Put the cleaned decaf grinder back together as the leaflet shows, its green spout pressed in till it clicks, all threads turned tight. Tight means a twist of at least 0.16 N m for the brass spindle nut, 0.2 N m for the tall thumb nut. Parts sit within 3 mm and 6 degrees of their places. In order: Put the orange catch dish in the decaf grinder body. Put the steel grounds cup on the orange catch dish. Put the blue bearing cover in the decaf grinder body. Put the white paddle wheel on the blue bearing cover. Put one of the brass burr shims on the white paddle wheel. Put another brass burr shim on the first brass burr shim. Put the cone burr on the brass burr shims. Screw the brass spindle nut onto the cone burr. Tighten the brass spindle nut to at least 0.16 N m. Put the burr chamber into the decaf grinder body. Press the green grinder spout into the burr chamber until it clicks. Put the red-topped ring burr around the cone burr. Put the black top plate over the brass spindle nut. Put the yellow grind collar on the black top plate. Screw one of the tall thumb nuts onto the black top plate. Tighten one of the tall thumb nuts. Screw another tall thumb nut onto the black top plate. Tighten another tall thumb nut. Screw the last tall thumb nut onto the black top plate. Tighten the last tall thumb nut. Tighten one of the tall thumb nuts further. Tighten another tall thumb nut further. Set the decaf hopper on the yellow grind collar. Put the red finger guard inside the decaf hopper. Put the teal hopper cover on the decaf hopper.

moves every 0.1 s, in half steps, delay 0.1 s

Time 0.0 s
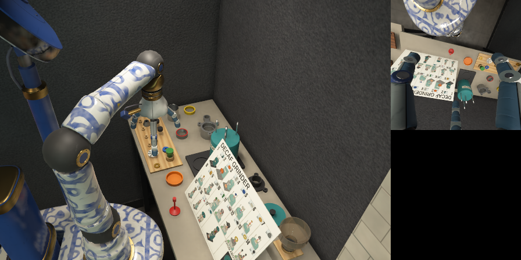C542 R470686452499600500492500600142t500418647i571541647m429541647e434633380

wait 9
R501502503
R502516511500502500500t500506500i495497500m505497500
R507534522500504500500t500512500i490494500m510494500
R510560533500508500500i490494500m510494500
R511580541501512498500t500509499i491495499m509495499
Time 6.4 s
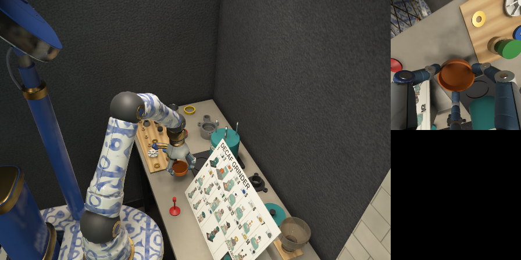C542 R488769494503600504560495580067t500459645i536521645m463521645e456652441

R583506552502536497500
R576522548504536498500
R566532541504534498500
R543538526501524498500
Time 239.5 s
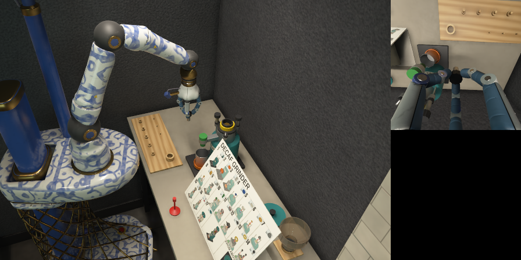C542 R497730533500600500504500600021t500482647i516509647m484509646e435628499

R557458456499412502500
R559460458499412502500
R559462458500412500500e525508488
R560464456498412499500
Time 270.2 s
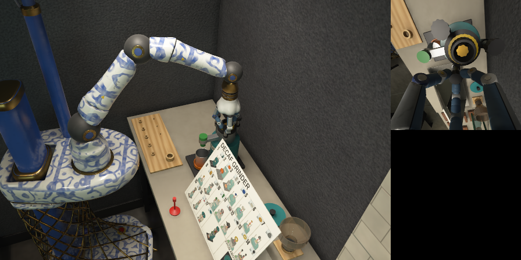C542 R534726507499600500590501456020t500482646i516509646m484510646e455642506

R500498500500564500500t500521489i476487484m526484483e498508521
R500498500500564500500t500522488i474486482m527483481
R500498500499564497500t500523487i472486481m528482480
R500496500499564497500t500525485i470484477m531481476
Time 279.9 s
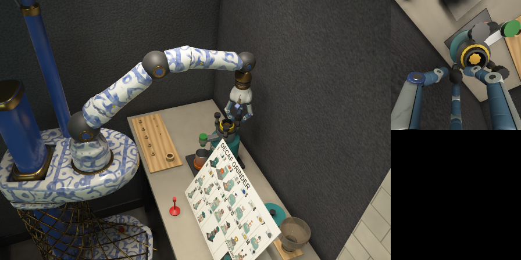C542 R547725524500600500429500570035t500475647i522512647m478513646e470654501

R499498497t500505500i494497499m504498500
Rt500505500i494497499m504497500
Rt500500499i499500499
Rt500499499m501499500
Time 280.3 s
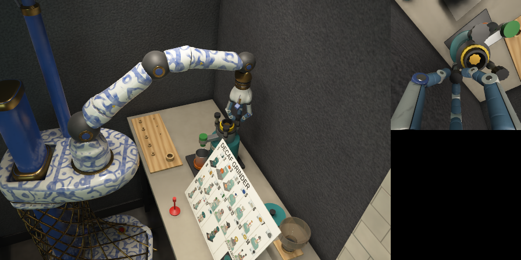C542 R547725524500600500429500570025t500480647i517510647m482511647e470654501

Rt500511495i486491493m512493494
R500500500t500520491i476486486m522487487
Ri477487487m520488488
R500500500500502500500t500520490i476485484m523487485
R500498500500514500500
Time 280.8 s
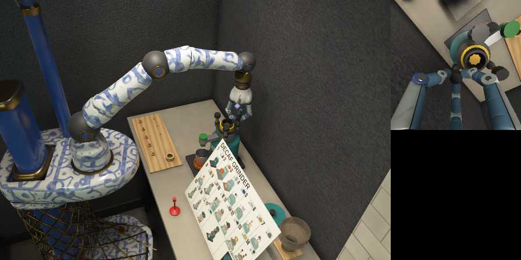C542 R547725524500600500429500571021t500482646i516510646m484510646e470654501

R499498502500526500500
R500498500500532500500m522486485
R500498500501532498500t500520490i473486483m522484485
R500498500501532498500t500523488i470484480m525482482
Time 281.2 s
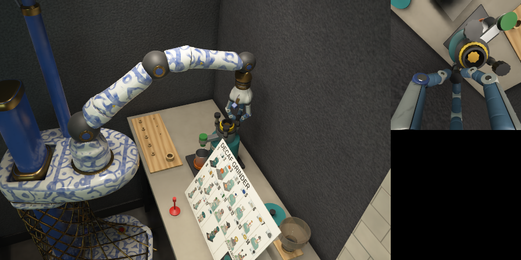C542 R547725524500600499441500581020t500482646i517509646m485511646e470655502

R498498499500534500500t500525485i467483476m527481478
R500498500500534500500t500527484i466483474m528480477
R500498500500534500500
R499498502501532498500
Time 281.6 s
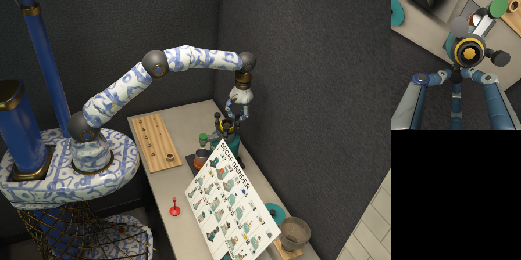C542 R547725524500600499462501592020t500482646i517509646m486510646e469655503

R499498502501532498500
R499498502500534500500
R500498500500536500500
R500498500501548498500
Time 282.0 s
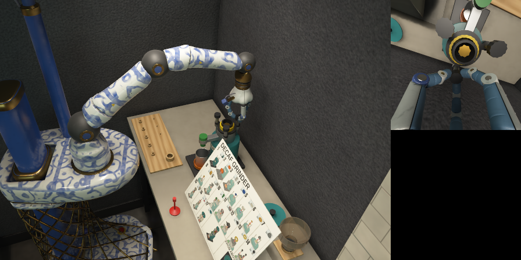C542 R547725524500600499485501599020t500482646i516509646m485510646e469655504

R500498500501564498500
R499498502500570500500
R499498502500572500500
R499498502501572498500
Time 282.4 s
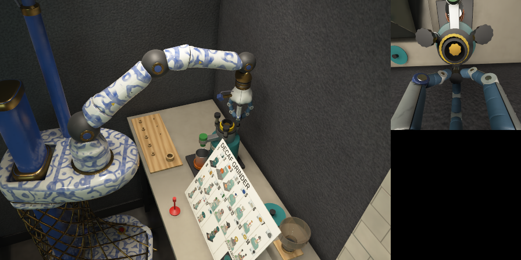C542 R547726524500600500520500598020t500482646i516509646m485510646e469655505

R499498502501572498500i466484475
R499498502501572498500e496504517
R500498500501570498500
R501498503499560497500m527479478
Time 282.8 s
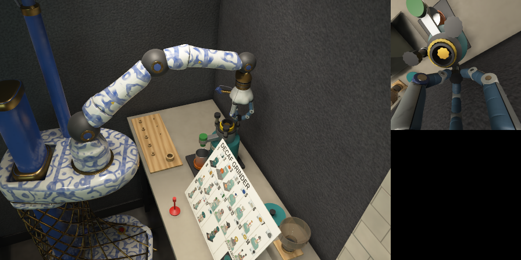C542 R547726524499600500571500570020t500482646i516509646m486510646e468656508

R501498503498550499500
R501498503500544500500
R501496503501540498500
R499496502501530498500
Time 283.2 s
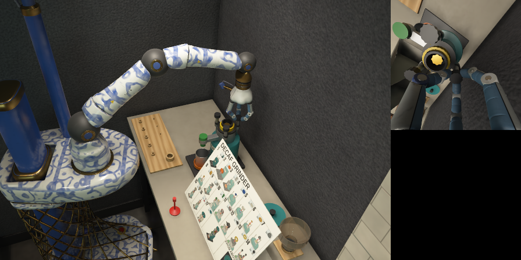C542 R547726524499600500592501538020t500482646i516509646m486510646e468657509

R501498503501520498500i465486475m527478478
R501498503500516500500
R501496503500516500500
R502496501501514498500
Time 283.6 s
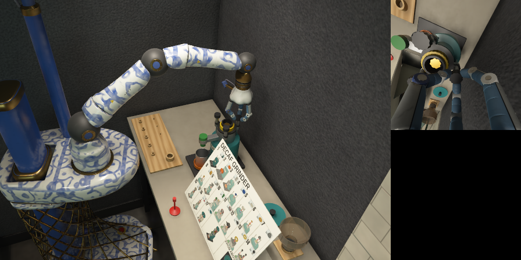C542 R547726524499600500598501522020t500482646i516509646m486511646e468657510

R501496503499514497500
R501496503498516499500i464486475m526477478
R501496503500516500500
R501498503501514498500
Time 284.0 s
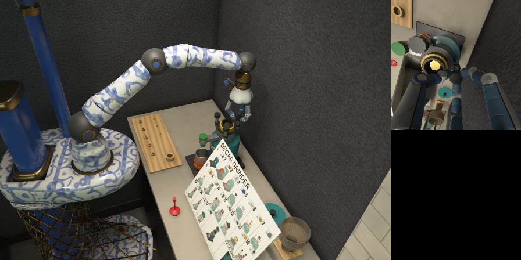C542 R547726524499600500599501512020t500482646i516509646m486511646e468657510

R501496503501514498500
R501496503500514500500
R502496501500516500500
R501496503499516497500i463487475m525476478
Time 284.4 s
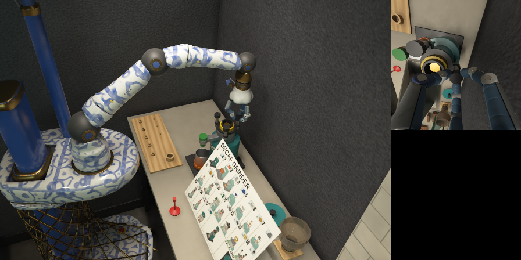C542 R547726524499600500600501502020t500482646i517509646m486510646e468657511

R501498503499514497500
R500500500500496500500
hold
hold
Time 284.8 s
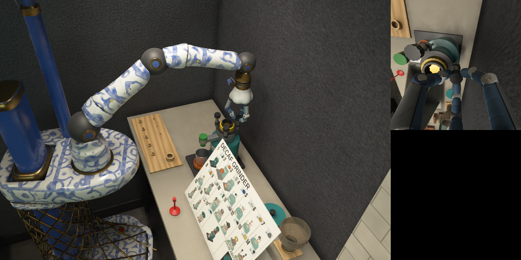C542 R547726524499600500600501496020t500483646i516509646m485510646e468657511

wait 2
R500498500t500517492i477490487m518486489
R500496500t500503499i495498499m503497499
R500494500t500499500i500501500m499500500
R500490500t500499500i501501500m499500500
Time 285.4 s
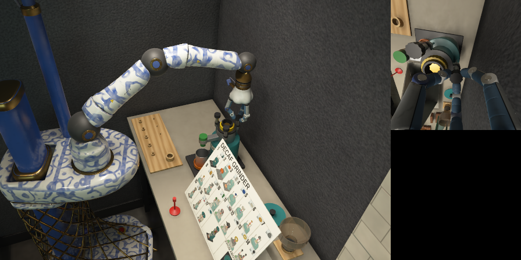C542 R547725524499600500600501499022t500481646i517509647m485511647e468657511

R500476500500500500500t500499499i501501499m498500499
R496460499500494500500t500498499i501501499m498501499
R479450503500474500500t500495500i504503500m495502500
R460452507499454502500
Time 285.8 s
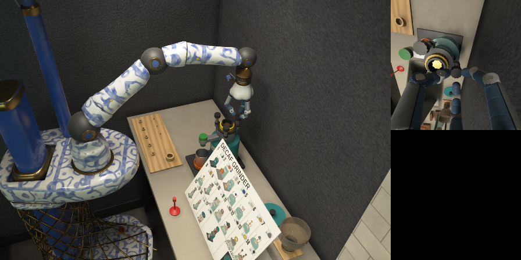C542 R546719524499600500600501502026t500479646i519511646m482511646e467656510

R433472511499440502500
R416502514500436500500t500498500
R420526512500438500500m499500500
R438540510499446502500m499500500
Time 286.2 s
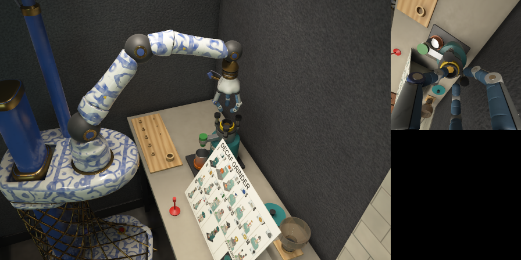C542 R532716526500600500590500544034t500475646i522513647m479513646e455644509

R468546505499466502500
R489540502
R497522501
R500508500
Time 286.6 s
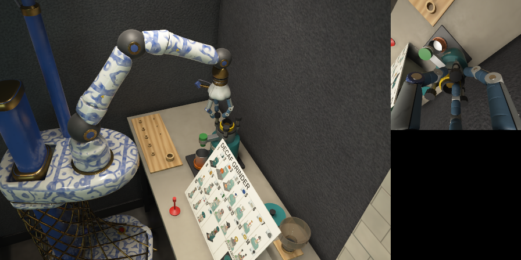C542 R526725527500600500579500562035t500474646i522513647m478513647e450639508

hold
hold
Rt500502501i497498500m502499500
Rt500504501i495497500m504497500
Rt500504500
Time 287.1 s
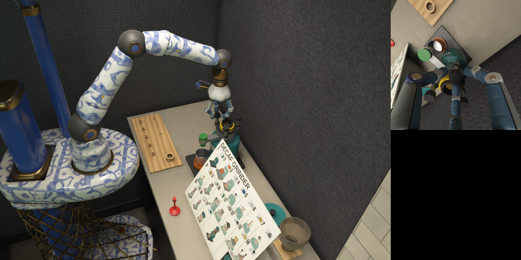C542 R526725527500600500579500561035t500475646i522513647m478513647e451640508

Rt500506500i495497500m504497500
Rt500506500i495497500m504498500
Rt500501500i499499500m504498500
Rm502499500
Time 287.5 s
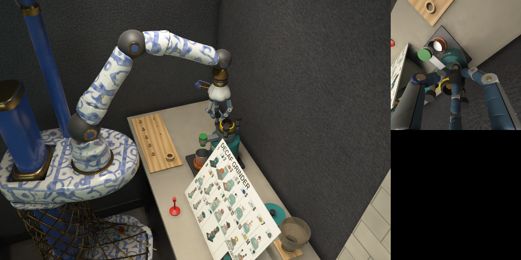C542 R526725527500600500579500561025t500479647i517510647m482510647e451640508

R500500500t500512494i486491492m513493493
Rt500522489i474485483m523487485
Rt500522489i474485483m523486484
R500498500500502500500m523487485
R500498500500512500500t500520490
R500498500500524500500
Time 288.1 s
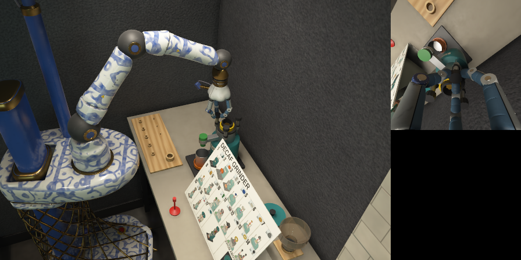C542 R526725527500600500579500561021t500481646i516509647m484509646e450640508

R500498500500532500500
R500498500500534500500
R500498500501534498500
R500498500501532498500
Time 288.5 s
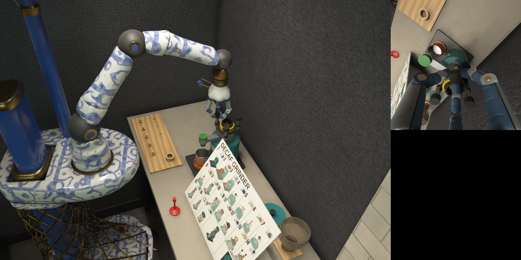C542 R526725527499600500590501543020t500481646i516509647m485509646e450640509

R500498500500532500500e496504514
R502498501500532500500
R502498501500532500500
R500498500500534500500t500521489i474485483m524485484
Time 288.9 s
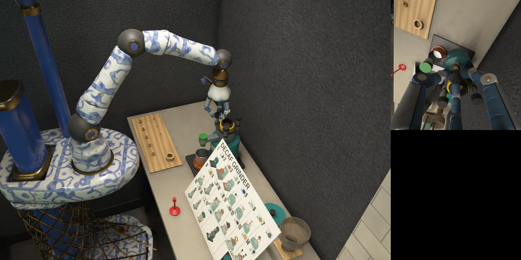C542 R526725527499600500598501521020t500481646i516509646m484509646e450641512

R500498500498534499500t500524487i471484480m527483481
R500498500499536497500t500526485i468482476m529482477
R500496500501548498500t500525486i470483478m528483479
R500496500501562498500t500520490i476486484m523486485
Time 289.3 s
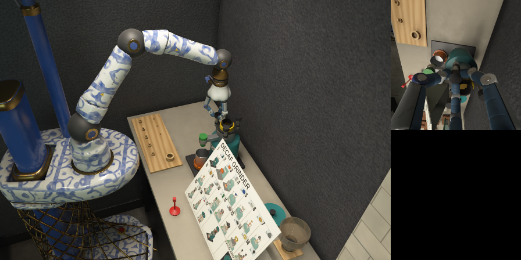C542 R526726527500600500600500495020t500481646i515509646m484509646e449641513

R502496501500568500500
R502496501500570500500t500521489i474485483m524485483
R502496501501572498500t500520490i476486484m523486485
R500496500499572497500t500523488i473484481m526485482
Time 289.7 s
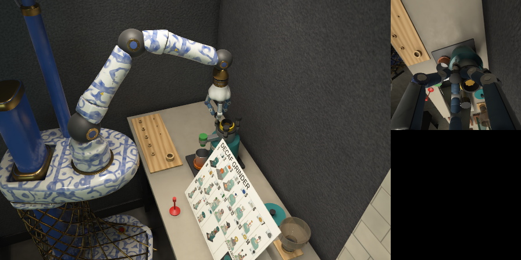C542 R526726527499600500587501450020t500481646i515509646m484509646e449642516

R500496500499572497500t500525486i471483478m529483478
R502496501501570498500t500527484i468481475m532481475e494510520
R502496501501558498500
R502496501500548500500
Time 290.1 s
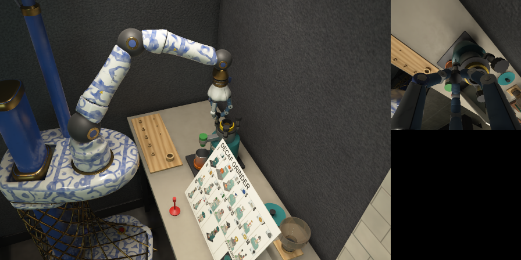C542 R526726527499600500550501413020t500482646i515509646m484509646e448644519

R502496501500542500500
R502496501499542497500
R502496501499542497500
R502496501501542498500
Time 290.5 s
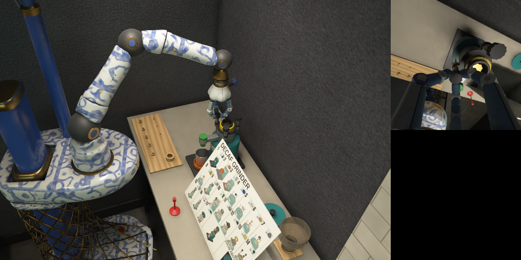C542 R526726527499600500519501402020t500482646i515509646m484509646e447645521

R502496501501540498500
R502496501500540500500
R502496501500542500500
R503496502499542497500t500526485i466483474m529478475
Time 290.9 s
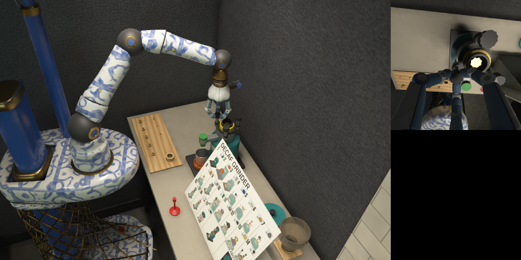C542 R526726527499600501489501401020t500482646i516508647m486511646e447646523

R503494502499542497500
R504494501501540498500
R504496501501532498500i465484474
R503494499500522500500
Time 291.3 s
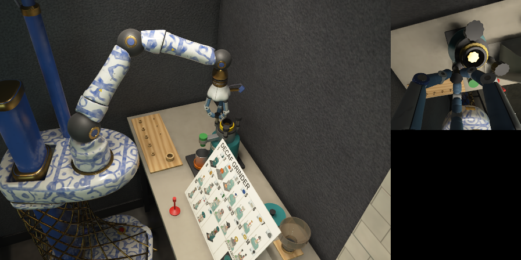C542 R526726527500600501460500408020t500483646i517508647m486511646e446647525

R504494501500516500500i464485474m527476476
R504494501500514500500
R503494499501514498500
R503496499501514498500
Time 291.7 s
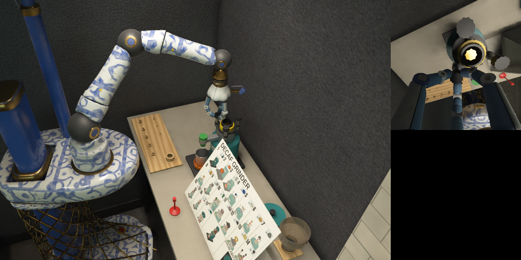C542 R526726527499600500449500414020t500483646i517508647m487512646e446648526

R503494499499514497500m526474476
R504494501498514499500
R504494501500516500500
R503494499500516500500i463486473
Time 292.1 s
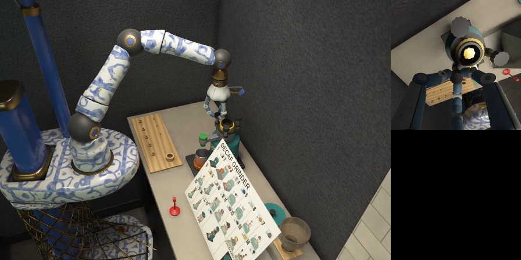C542 R526726527500600500440500420020t500483646i517508647m487512646e446648527

R503494499501514498500
R503494499501514498500m525473475e500504507
R503494499500516500500
R504494501500516500500
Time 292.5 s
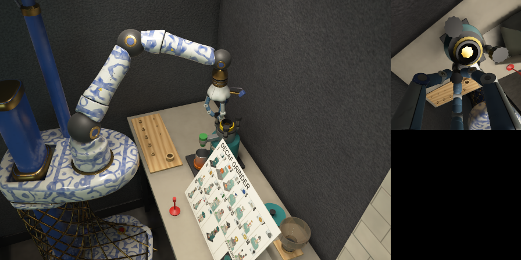C542 R526726527500600501433501426020t500483646i517508647m487512646e446649527

R503494499501516498500
R500500500500498500500t501525486i462487473m525472475
hold
hold
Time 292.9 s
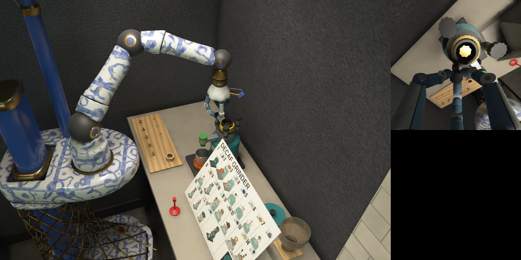C542 R526726527500600500428500430020t500483646i517508647m487511645e446649528

hold
Rt501525485i462488473m524472475
Rt501518491i471489483m519478484
R500498500t500505498i491497497m506493497
R500496500t500499500i501500500m500501500
R500494500t500499500i501501500m499501500
R500488500t500499499i501501499m498500499
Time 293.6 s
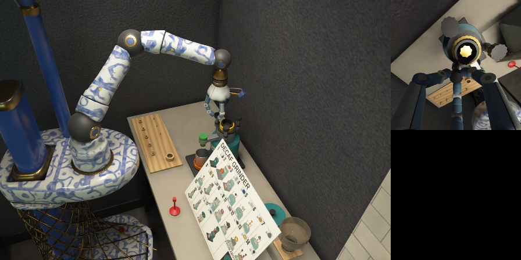C542 R526726527500600500430500429022t500481647i518509648m486512646e446649528

R501470498t500498499i501501499m498500499
R503452492t500494500i505504499m494501500
R516438472t500488501i509506500m489504501
R529434449t500484501i513509500m485507501
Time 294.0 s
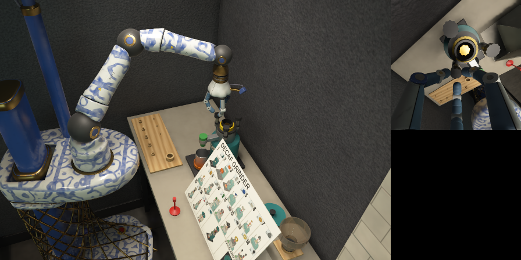C542 R526720527500600500429500429028t500478646i520510647m483513646e445647526

R544448426t500482500i515509500m483508500
R553470413t500481500i516510500m482509500
R556490408t500481500i516510500m482509500
R555504405t500481500i516510500m482510500
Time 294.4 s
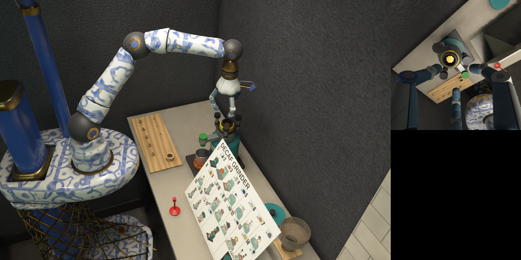C542 R534709513500600501429500429066t500458647i536520647m465521647e454647518

R555514405t500482500i517510500m483510500
R554524406500500500500t500485500i515508500m486508500
R552534410
R551542412i505503499
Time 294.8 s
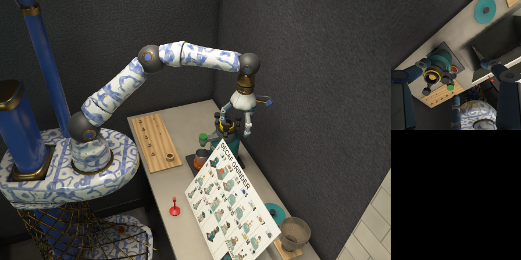C542 R546711493499600501429500429111t500436647i555532647m445532647e467654507

R551550416
R548558419
R543570428
R537578436
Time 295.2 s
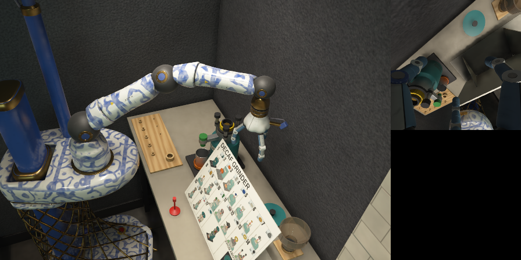C542 R557722475499600501429500429121t500431647i560535647m441534647e479665493

R532588447
R525592459
R515584477e518548490
R508566488
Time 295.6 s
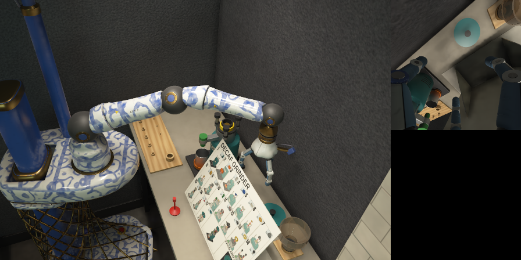C542 R564740464499600501429500429121t500431647i560535647m441534647e486678483

R502536497498498499500
hold
R500500500500500500500
hold
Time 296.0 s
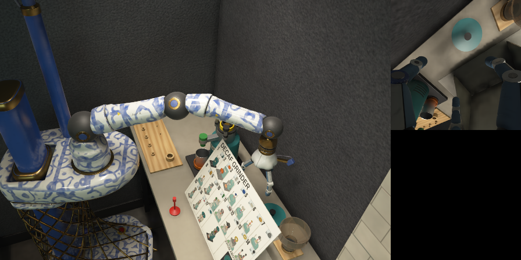C542 R565749462500600500430500429121t500431647i560535646m441534647e487683484

hold
B500499500
B503492500
B508481500
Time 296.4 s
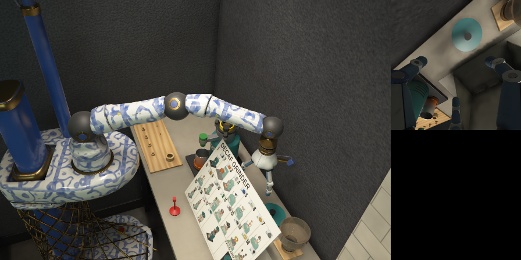C542 R565749462499600500430500429121t500431647i560535646m441534647e487683483

B514467500
B518456500
B521448500
B523444500
